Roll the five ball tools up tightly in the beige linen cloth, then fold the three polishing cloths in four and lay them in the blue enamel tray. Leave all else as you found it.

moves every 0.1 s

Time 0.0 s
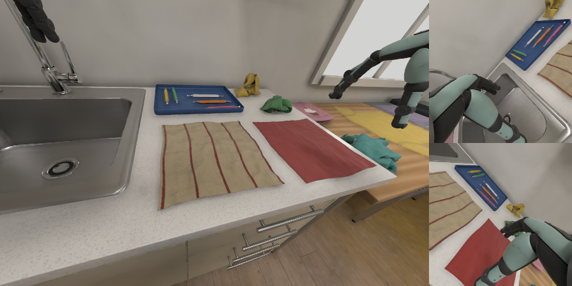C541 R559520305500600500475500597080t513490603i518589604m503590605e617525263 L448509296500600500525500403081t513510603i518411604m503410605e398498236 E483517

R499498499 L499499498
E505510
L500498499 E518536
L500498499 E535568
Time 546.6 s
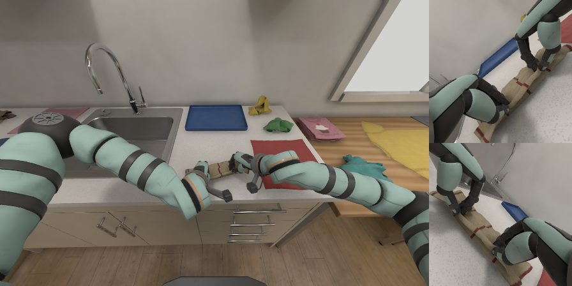C544 R514607329476596514454476585000t513538602i517548605m505544604e605580279 L490607321512596525509524403000t513464602i517454605m504457603e418547305 E500535

R500502496501500498500 L501502497500501502500
R500502496501499498500 L501502496500501502500
R500501497501499499500 L500502496
R500501498501500499500 L500502497500500501500
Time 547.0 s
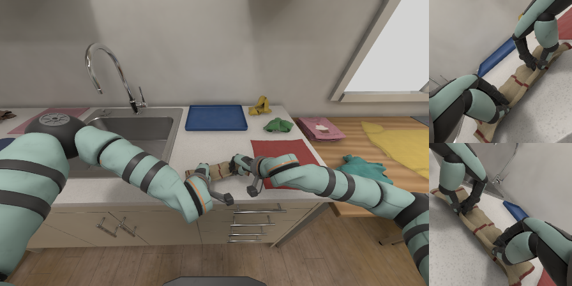C544 R514609328478596515452476585000t513538602i517548605m505544604e606580278 L490609320510596525508524403000t513464602i517454605m504457603e420547306 E500535

R500502498501500498500 L500502498500500502500
R499502498 L500502499
R499502499501500498500 L500502499500501501500
R499503499 L500502498500501502500
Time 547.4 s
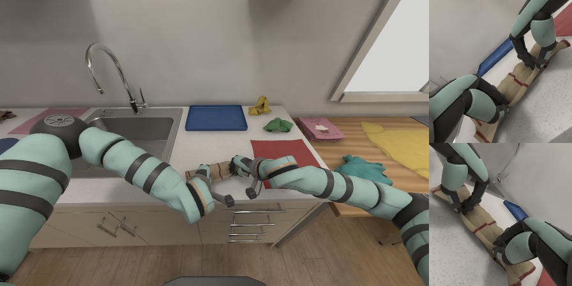C544 R514610328480597516452476584000t513538602i517548605m505544604e605581279 L490610320508597525506524403000t513464602i517454605m504457603e421548306 E500535

R499504499500499499500 L500502499
R500503499500499499500 L499501500499500501500
L499499499
hold
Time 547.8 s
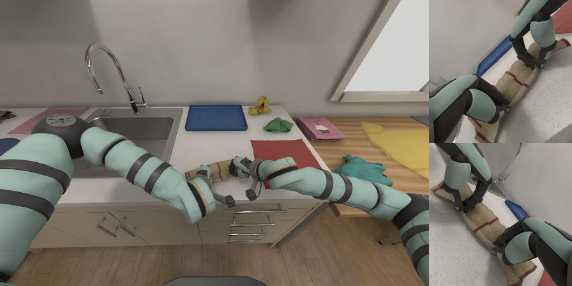C544 R514611327481597516451476584000t513538602i517548605m505544604e605582278 L490611320507597524506523403000t513464602i517454605m504457602e422548306 E500535

hold
R500498499498500499500
R500498498496500499500t503517491i499485493m499495497
R500499498496500499500t501502499i500494498m499501500
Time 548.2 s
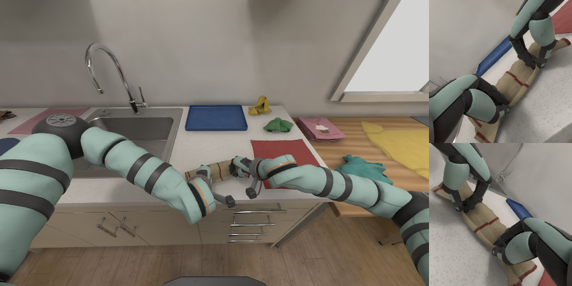C544 R514611327482597512451480585000t512538602i515549605m503544604e605580279 L490611320507597524506523403000t513464602i517454605m504457602e422548306 E500535

R500499498496500498500t500492502i501501500m499505501
R501498497496500498500t500487502i502504500m500509501
R501498497496500499500t500489502i502503500m500506501
R500498497496500499500t500491501i501506500m500506501
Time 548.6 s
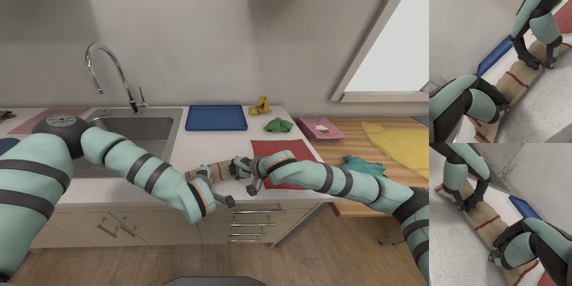C544 R515611326484598506450486586012t513527604i518551605m503552605e605578280 L490611320507597524506523403000t513464602i517454605m504457602e422548306 E500535

R500497497496500498500t500497500i500503500m500503500
R501498496495500498500t500496500i500505500m500504500
R501498496495500499500t500498500i500502500
R500498496496500499500t500496500i500504500m500504500
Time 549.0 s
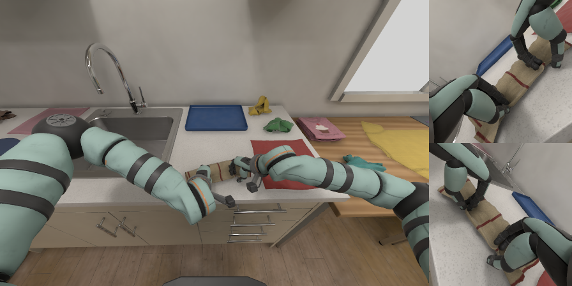C544 R516610325486599499450493586020t512523604i518556605m503556605e605575282 L490611320507597524506523403000t513464602i517454605m504457602e422548306 E500535

R501498496496500498500
R501498495497500499500
R501498493498500499500
R502498492
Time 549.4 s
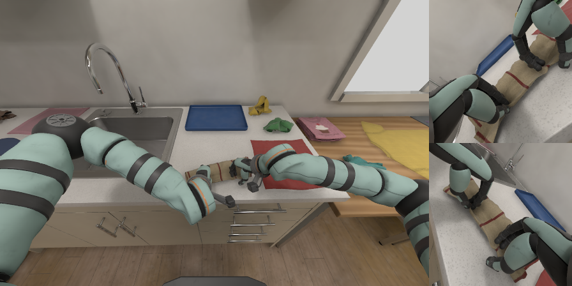C544 R516610322487599495450498587025t512520604i518558605m503558605e605574282 L490611320507597524506523403000t513464602i517454605m504457602e422548306 E500535

R502497492499500500500
R502497492498500500500
R501497493
R501493495499500499500
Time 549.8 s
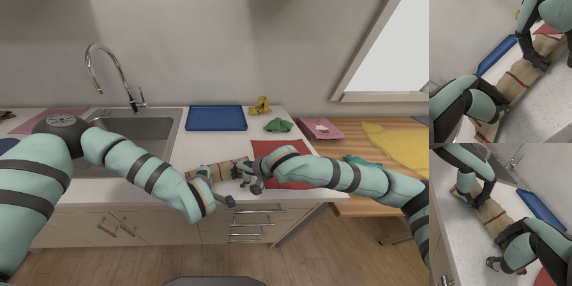C544 R517610319487599493450499587025t512520604i518558605m503558605e606573282 L490611320507597524506523403000t513464602i517454605m504457602e422548306 E500535

R501489498498500499500
R500487499497500499500
R500487498
R500491498
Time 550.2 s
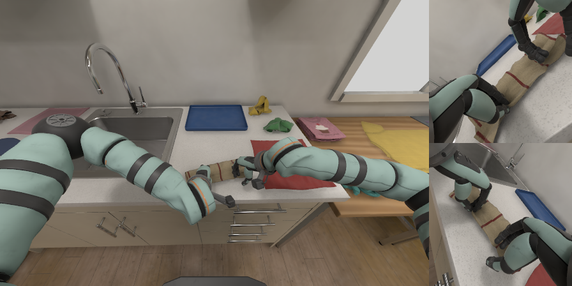C544 R518605319489599490450503587025t512520604i518558605m503558605e606568283 L490611320507597524506523403000t513464602i517454605m504457602e422548306 E500535

hold
hold
hold
hold
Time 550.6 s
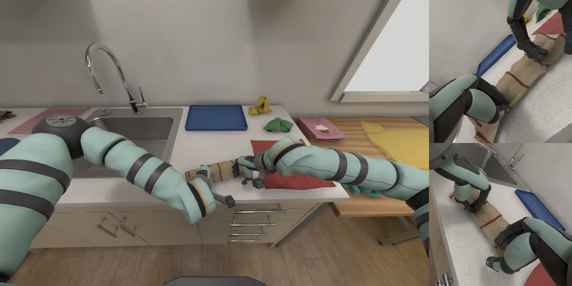C544 R518604319489599490450503587025t512520604i518558605m503558605e606568283 L490611320507597524506523403000t513464602i517454605m504457602e422548306 E500535

hold
hold
hold
R496498503502500500500
R493497506504499499500
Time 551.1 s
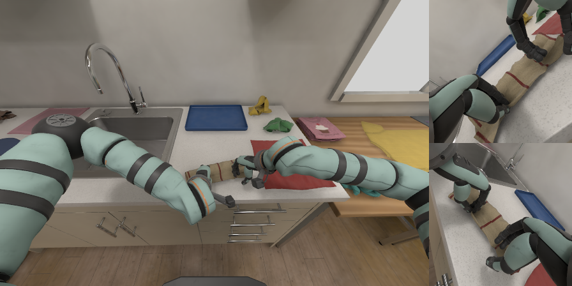C544 R517604320489599492450502587025t512520604i518558605m503558605e606568283 L490611320507597524506523403000t513464602i517454605m504457602e422548306 E500535

R492497507505499499500
R492497507506500499500
R492497506506500500500
R493497506505499500500
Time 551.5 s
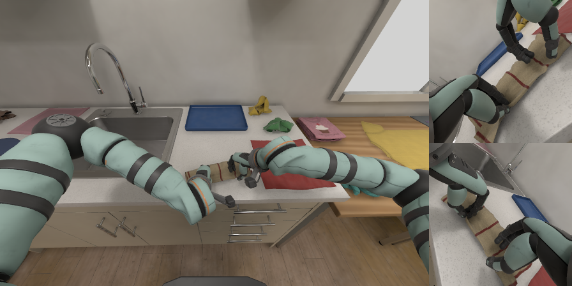C544 R515604323490599498449496586025t512520604i518558605m503558605e603570286 L490611320507597524506523403000t513464602i517454605m504457602e422548306 E500535

R494500505504499500500
R496503504
R497504503501500500500
R498504502501500500500
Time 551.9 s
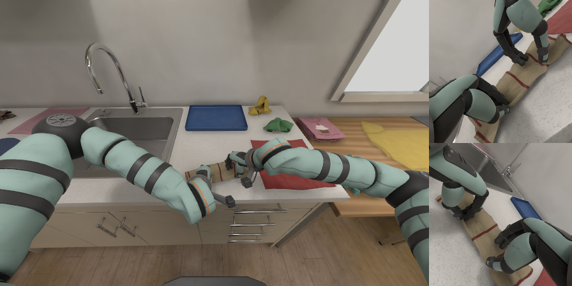C544 R513605326490599503449492585025t512520604i518558605m503558605e601572287 L490611320507597524506523403000t513464602i517454605m504457602e422548306 E500535

R499504499
R500504497501500500500
R500503496
R500503495
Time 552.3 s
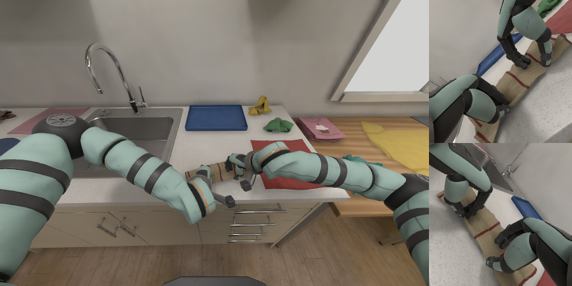C544 R512607325490599504449491585025t512520604i518558605m503558605e601573286 L490611320507597524506523403000t513464602i517454605m504457602e422548306 E500535

R500503495499500500500
R501503496498500499500
R501502497498500499500
R500502497498500499500
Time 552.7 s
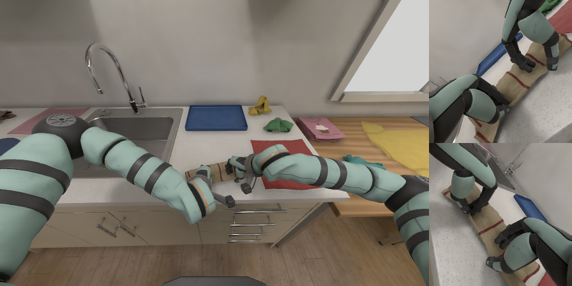C544 R513609324491600502448494585025t512520604i518558605m503558605e601574285 L490611320507597524506523403000t513464602i517454605m504457602e422548306 E500535

R500501496497500499500
R501501495497500499500
R501501495497500499500m500501501
R501500495497500499500
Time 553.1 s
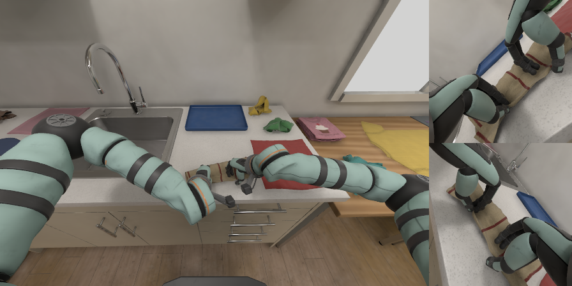C544 R513610322492600497448498586025t512520604i518558605m503559605e601573286 L490611320507597524506523403000t513464602i517454605m504457602e422548306 E500535

R501500494
R501499493499500500500
R502499492
R502499492499500500500
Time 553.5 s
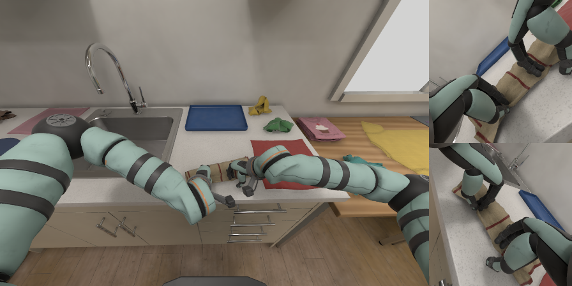C544 R514611320492600495448500586026t512520604i518558605m503559606e602573285 L490611320507597524506523403000t513464602i517454605m504457602e422548306 E500535

R501499493
R501498493
R501498492499500499500m500499499
R502499492
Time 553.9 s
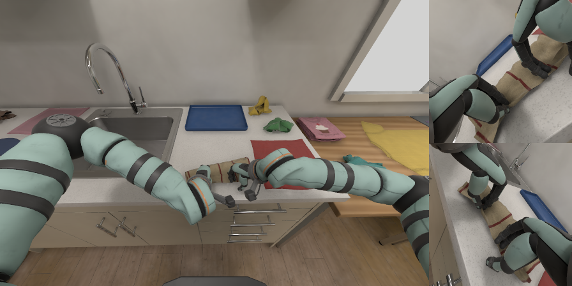C544 R515611317492600494448501586026t512520604i518558605m503559606e603572284 L490611320507597524506523403000t513464602i517454605m504457602e422548306 E500535

R502499493
R502499493
R502499493
R501499492499500500500
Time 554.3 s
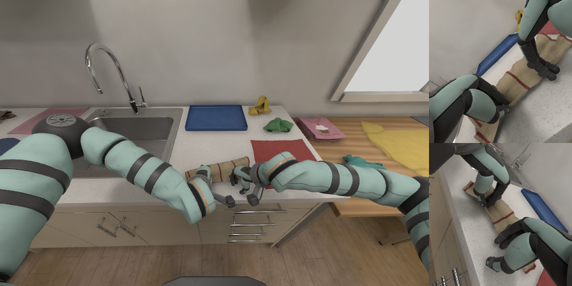C544 R516611314493600494449502586025t512520604i518558605m503558605e605572283 L490611320507597524506523403000t513464602i517454605m504457602e422548306 E500535

R501498492
R501498493
R501499493
R501499493499500499500
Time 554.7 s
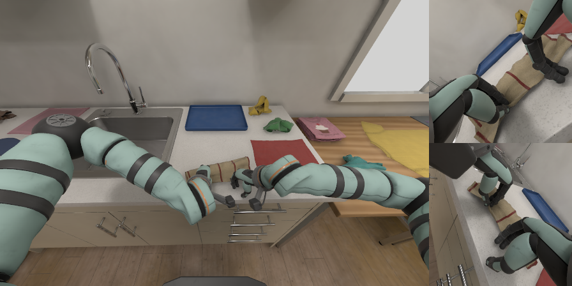C544 R517611311493599493449502586025t512520604i518558605m503558605e606572282 L490611320507597524506523403000t513464602i517454605m504457602e422548306 E500535

R501499495
hold
hold
R500492502498500501500
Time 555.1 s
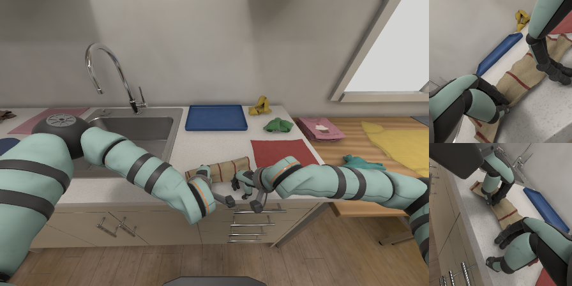C544 R517611310494599492449504586025t512520604i518558605m503558605e606572282 L490611320507597524506523403000t513464602i517454605m504457602e422548306 E500535

R500486505496500502500
R500484506495500502500
R500484506495501502500t500499500m500501500
R500487510495501501500
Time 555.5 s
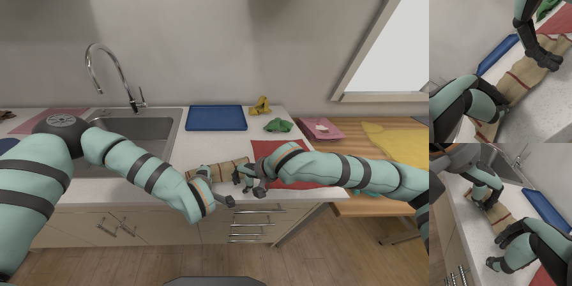C544 R517605312490598485449508586026t512520604i518558605m503558605e606566283 L490611320507597524506523403000t513464602i517454605m504457602e422548306 E500535

R499491513495502500500i500501500
R498493515495502499500
R499493515495502499500
R499493514495502500500
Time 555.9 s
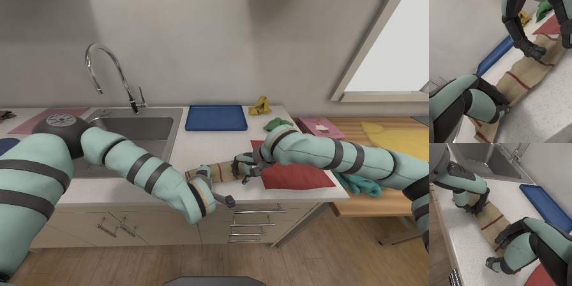C544 R517602319491597477451516586027t512519604i518559605m503559605e604563286 L490611320507597524506523403000t513464602i517454605m504457602e422548306 E500535

R499493514495502500500t500499500i500501500m500501500
R500493514495502500500
R499492515495502500500
R499493515495502499500
